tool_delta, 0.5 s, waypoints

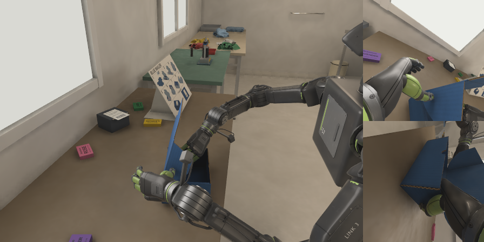R 15 609 874, -64 76 9, -17 -3 -98, 4, tips 12 36 123, 20 54 123, 4 56 125, -12 58 121, -28 57 110. L -74 486 647, 0 34 94, 100 1 0, 80, tips 15 -2 125, 22 -97 125, 4 -96 125, -12 -97 122, -27 -94 107. Base. Camera 1435, 0 44 90, 100 0 0

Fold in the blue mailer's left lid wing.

R507498508502501501497t507526489i500491497m500492497r500498499l501498500 L520475560490500504509t500509499m500500500r500500500l499497499 B500500500
